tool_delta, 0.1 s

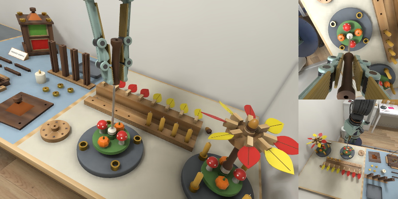R -49 230 418, 15 97 -21, 82 0 58, 24. Camera 512, 9 58 81, 99 -15 0

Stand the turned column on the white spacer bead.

R501500505500500500489
